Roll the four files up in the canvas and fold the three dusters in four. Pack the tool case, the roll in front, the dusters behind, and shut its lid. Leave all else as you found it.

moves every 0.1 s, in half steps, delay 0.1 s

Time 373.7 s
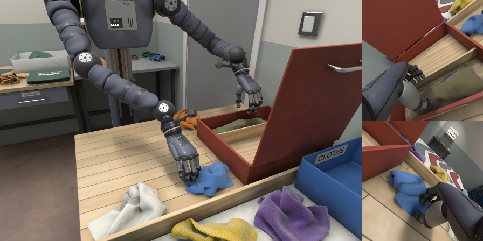C527 R508621391511598485554482418024t515528624i521567625m504566625r488562622l473564609e420547443 L565593462500600500452500587050t515486624i521421625m504421625r487421622l473418610e545548564

R504504493504500502500
R503504490504500502500
R502504492504500502500
R504504493503500504500
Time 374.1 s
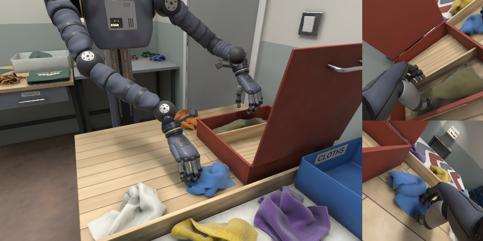C527 R509621390509599487554484417025t515527624i521567625m504566625r488561622l473563609e422545444 L566593462500600500452500587050t515486624i521421625m504421625r487421622l473418610e545548564

R503504495504500505500
R503504495505500503500
R501506494509500505500
R500506496511500508500
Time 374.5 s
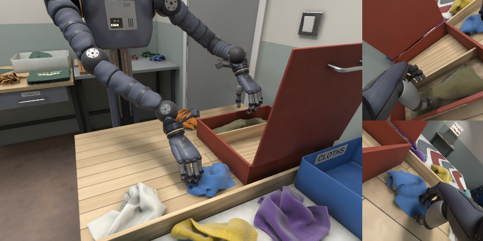C527 R509621389506600492555490417025t515526624i521567625m504566625r488561622l473563609e428542446 L566593463500600500452500587050t515486624i521421625m504421625r487421622l473418610e545548564

R499506497508500506500
R500504500
hold
hold
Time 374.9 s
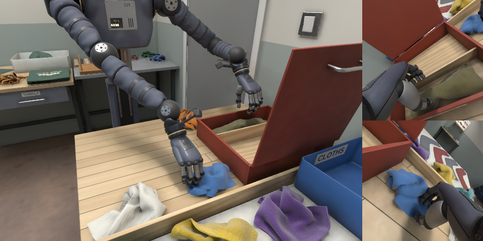C527 R509621388503600496555495417025t515526624i521567625m504566625r488561622l473563609e432540449 L566593463500600500452500587050t515486624i521421625m504421625r487421622l473418610e545548564

hold
R496504503496500498500
R495504506495500497500
R493508510
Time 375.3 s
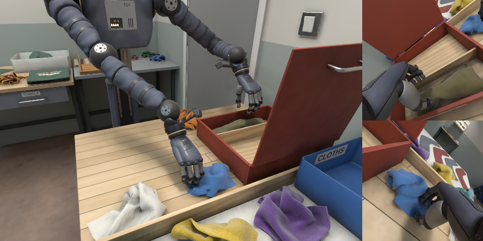C527 R509621389504600494555493417024t515527624i521567625m504566625r488561622l473563609e428542446 L566593463500600500452500587050t515486624i521421625m504421625r487421622l473418610e545548564

R492510511502502501500
R491510513504502502500
R491510513505500503500
R489510512505500503500
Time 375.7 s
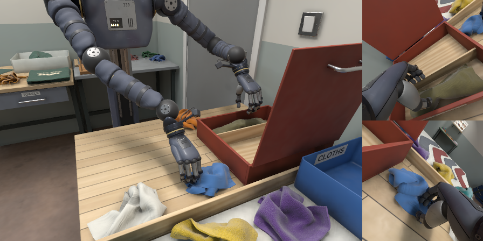C527 R508621391503600495554494416022t515530623i521568625m504566625r488561622l473563609e425543445 L566593463500600500452500587050t515486624i521421625m504421625r487421622l473418610e545548564

R489510512505500503500
R490510511
R491512509t500497501
hold
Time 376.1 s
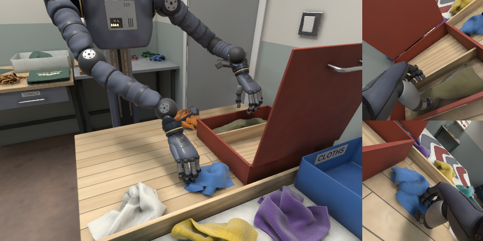C527 R507621393503600497555496416024t515529623i521568625m504566625r488561622l473563609e422544443 L566593463500600500452500587050t515486624i521421625m504421625r487421622l473418610e545548564

hold
hold
R497510501t501505499i500494499m500497500
R498510499t502517495i500488497m500494498
R499510497t503529489i500482495m500491497
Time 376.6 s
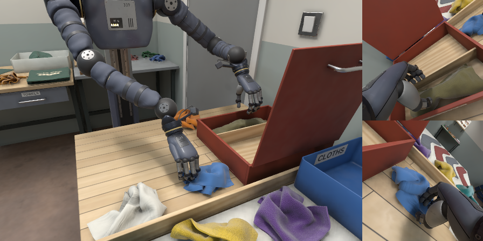C527 R507621393503600497555496416020t515530623i521567625m504565625r488561622l473563609e423544444 L566593463500600500452500587050t515486624i521421625m504421625r487421622l473418610e545548564

R499510497t503528487i500483494m500492497r500499500l500499500
R499508497t502519491i499487496m500494498r500498500l500498500
R499508497m500494499r500497500l500497500
R502508496t502517492i499486496m500494499r500497500l500497500
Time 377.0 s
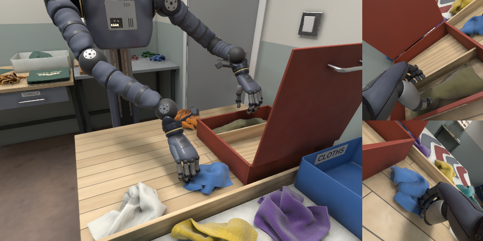C527 R507622392503600497555496416000t517546619i521558623m504558623r488560622l473562609e424544444 L565593463500600500452500587050t515486624i521421625m504421625r487421622l473418610e545548564

R501508494t502518491i500485495m500493498r500496500l500497500
Rt503520490m500493498l500497500
R499510497t503521489i500486494m501492497r500497500l500497500
Rt503522489i499487495m501491497r500497500l500497500
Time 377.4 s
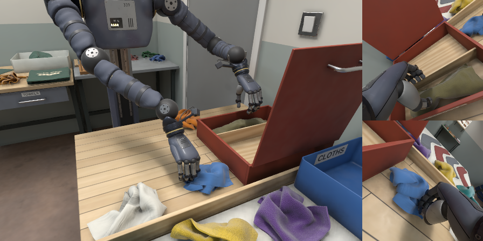C527 R507622391503600497555496416000t516548619i521554623m504556623r488556622l472558609e426543445 L566593463500600500452500587050t515486624i521421625m504421625r487421622l473418610e545548564

Ri499487495l500497500
R499510502t504517491m500495499r500498500
Rt504518490i499486494m500494498r500498500l500498500
Ri498486494
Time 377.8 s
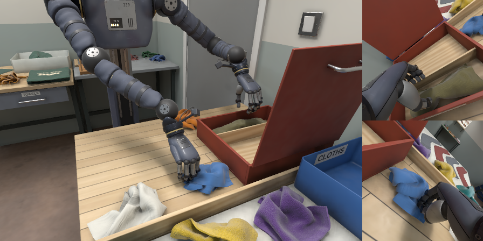C527 R507622391503600497554496416000t515550618i522553623m504552623r488553622l472555609e426543445 L565593463500600500452500587050t515486624i521421625m504421625r487421622l473418610e545548564

Rt504519490i497486494r500498500l500498500
hold
Ri498485494m501494498
hold
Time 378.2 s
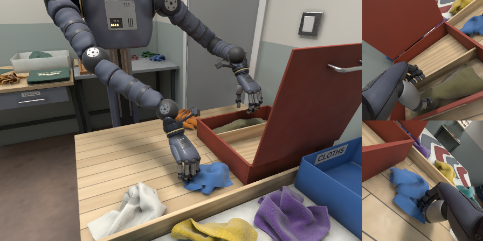C527 R508622392503600497555496416000t514550619i519554624m504552623r488551622l472553609e426543445 L566593463500600500452500587050t515486624i521421625m504421625r487421622l473418610e545548564

Rt505520489
Ri501483493m500493497r500499500l500499500
R489512503
R478510516
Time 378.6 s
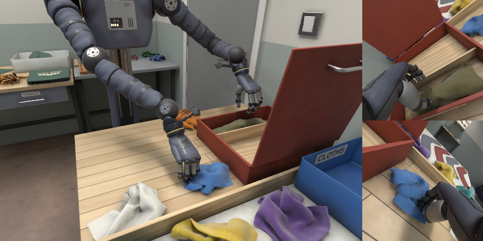C527 R507622392503600497555496416000t515555617i525547622m504550623r488550622l472552609e425543445 L566593463500600500452500587050t515486624i521421625m504421625r487421622l473418610e545548564

R468506526i495491496m501493497r500498500l500499500
R463504528t503510495l500498500
R464504526
R465506527i497491496
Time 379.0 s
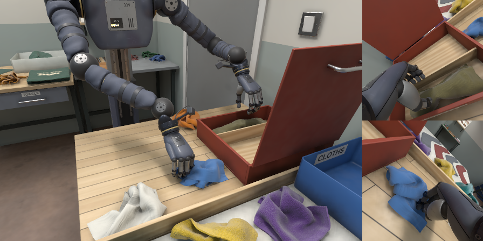C527 R501622397503600497555496416000t514561615i522546622m504548623r488548622l472550609e412548440 L565593462500600500452500587050t515486624i521421625m504421625r487421622l473418610e545548564

R467508528r500499500
R465508527t505510494i498489495m501495497
R464510526m501494497
R464510526
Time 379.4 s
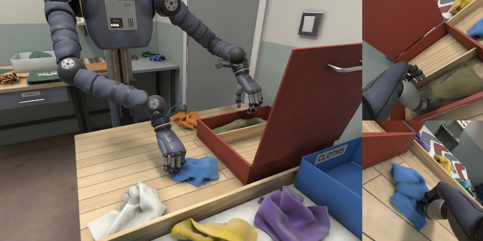C527 R494622402503600497555496416000t513561615i520547623m503549623r488548622l472550609e403552439 L566593463500600500452500587050t515486624i521421625m504421625r487421622l473418610e545548564

R464510529
R464510529l500499500
R464510529
R463508528
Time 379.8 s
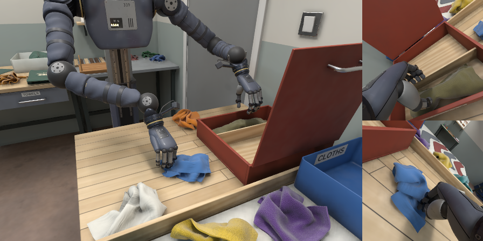C527 R489622407503600497555496416000t513561615i520547623m503549623r488547622l472549609e394554438 L566593463500600500452500587050t515486624i521421625m504421625r487421622l473418610e545548564

R463510528
R464508526
R471508521
R485508512
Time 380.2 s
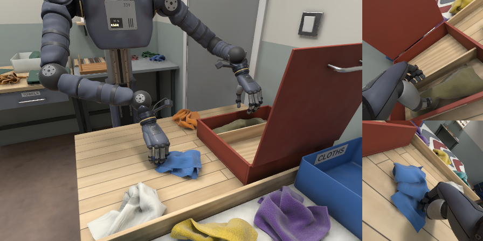C527 R482622412503600497555496416000t513561615i520547623m503549623r488547622l472549609e387556439 L566593463500600500452500587050t515486624i521421625m504421625r487421622l473418610e545548564

hold
hold
R496498503503500504500t506509494
R495488502506500505500t505498500i500497498m501500499r499506501l498506501
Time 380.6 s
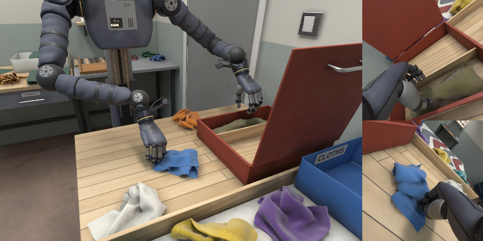C527 R481622413502600498555497416000t513561615i520547623m503549623r488547622l472549609e387556439 L566593462500600500452500587050t515486624i521421625m504421625r487421622l473418610e545548564

R496478500506500505500t503477508i501512502m500513502r500513501l498515501
R498476499507500504500t501469509i501524503m500522502r499523500l499522501
R499482502505500503500t500462510i501521503r500517500l501517500
R496490503m500518503r501509499
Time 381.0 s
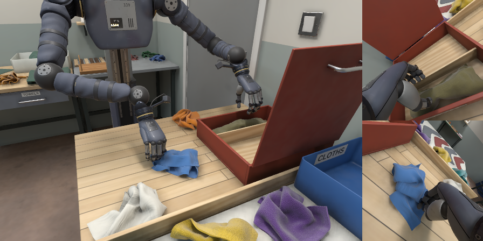C527 R480618413499600502555502416000t513559614i521550621m503557623r487564622l470566610e387554437 L566593462500600500452500587050t515486624i521421625m504421625r487421622l473418610e545548564

R495498504t501465509i501519504m501510501r501506499l502506499
R495500506t502488502i500508501m501504500
R495500506
R495502506i499503500
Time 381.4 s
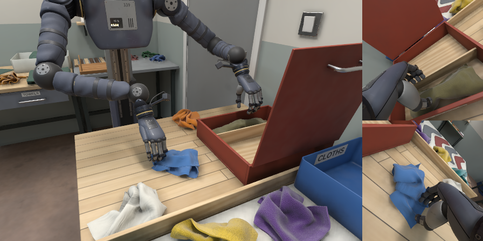C527 R479617414498600502555503416034t514522624i522571625m504572625r488572621l473574609e386554437 L566593462500600500452500587050t515486624i521421625m504421625r487421622l473418610e545548564

R495506504t501500500
R498508504
R498510504
R498514504
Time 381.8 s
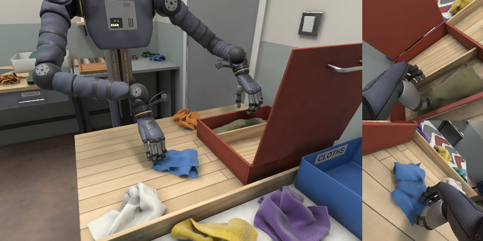C527 R478619415498600502555503416036t515521624i521572625m504572625r488573621l473575609e385555437 L566593462500600500452500587050t515486624i521421625m504421625r487421622l473418610e545548564

R498516504
R499514502
hold
hold
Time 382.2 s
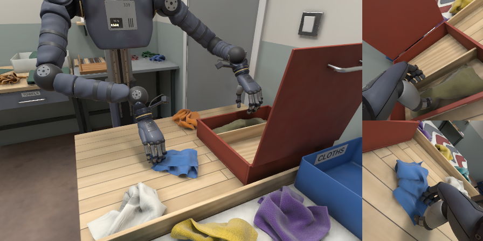C527 R478621415499600502555502416036t515521624i521572625m504572625r488573621l473575609e385556438 L566593463500600500452500587050t515486624i521421625m504421625r487421622l473418610e545548564

R498506499i500500501
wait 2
R497508501
R497510501m500501501
hold
Ri501501500
Ri501502500
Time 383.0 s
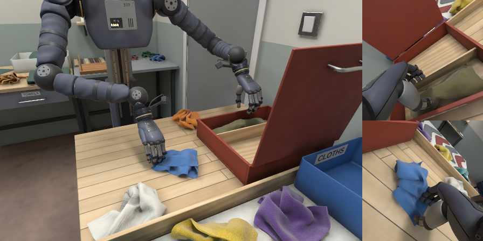C527 R478621415499600501555502416035t515521624i521571625m504572625r488573621l473575609e385556438 L566593463500600500452500587050t515486624i521421625m504421625r487421622l473418610e545548564

R497512501
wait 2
Rm500502501
Ri500502501
hold
Ri500503501
Rt500504500i500497500m500497500r500497500l500497500
R500510500t500505500i500495500m500495500r500496500l500496500
R501510498t500505500m500495500r500496500l500496500
R501510498t500505500i500495500m500495500r500496500l500495500
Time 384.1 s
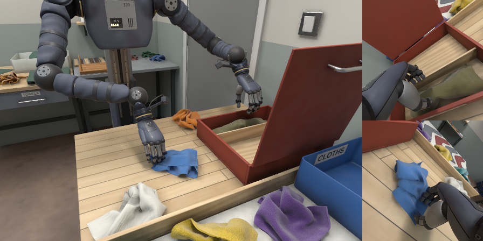C527 R479621415499600501554501416027t515526624i521568625m504568625r488570621l473571609e386556438 L566593462500600500452500587050t515486624i521421625m504421625r487421622l473418610e545548564

R499510497t500504500i500495500m500495500r500496500l500495500
R499512497t500504500i500495500m500495500r500496500l500495500
R501510498t500504500i500495500m500495500r500496500l500495500
R501510498t500504500i500495500m500495500r500496500l500495500
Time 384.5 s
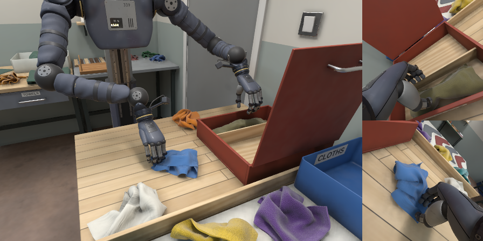C527 R479621414499600501555502416017t515530624i521563625m504562625r488565621l472565609e386556438 L566593463500600500452500587050t515486624i521421625m504421625r487421622l473418610e545548564

R499512497t500504500i500496500m500495500r500496500l500494500
R498512499t500504500i500496500m500495500r500496500l500494500
R498512499t500505500i500496500m500496500r500496500l500494500
Rt500505500i500496500m500496500r500496500l500494500
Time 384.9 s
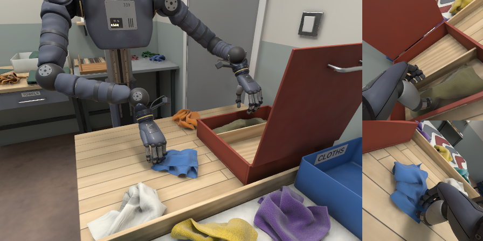C527 R480621413499600502555502416008t515534625i521558625m504557625r488561621l472559609e387556438 L566593463500600500452500587050t515486624i521421625m504421625r487421622l473418610e545548564

Rt500505500i500496501m500496501r500496500l500494500
R496510503t500505500i500496501m500496501r500496500l500494500
Rt500505500i500495500m500495500r500496500l500494500
Rt500506500i500494499m500494500r500496500
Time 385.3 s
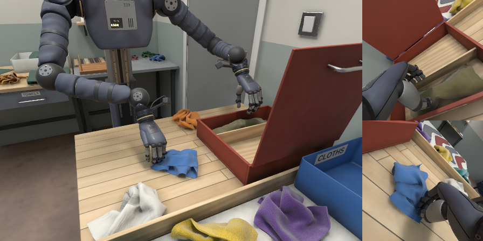C527 R480621412499600502555502416000t515540625i521553626m504552626r488556621l472552610e387556438 L566593463500600500452500587050t515486624i521421625m504421625r487421622l473418610e545548564

Rt500506500i500494499r500496500
Rm500497500r500496500
Rt501516494i499491497m500496498r500494500
Rt503532487i498484493m501492496
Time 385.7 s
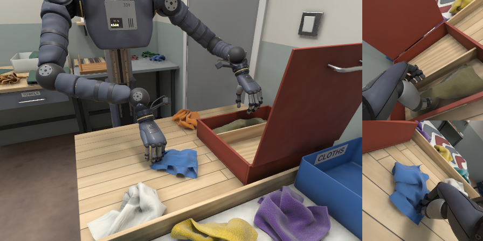C527 R480621412499600502555502416000t515541626i521550625m504547626r488551621l472549610e387556438 L566593463500600500452500587050t515486624i521421625m504421625r487421622l473418610e545548564

Rt505541478i497478489m501490494
Rt506539479
Rt506538480
hold
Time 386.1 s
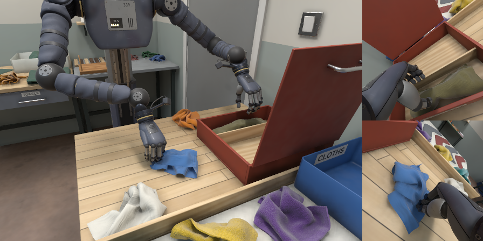C527 R480621412499600502554502416000t515546625i522550625m506547625r488547621l472549610e387556438 L565593462500600500452500587050t515486624i521421625m504421625r487421622l473418610e545548564

Ri496478489
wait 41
R499502506501494503500t505532483i497481491m499492495r499502501l500502500
R499494511501486503500t502510495i498497498m499504499r499508501l498509501
R500482513500476500500t501483501i500517501m499523501r499525501l498522501
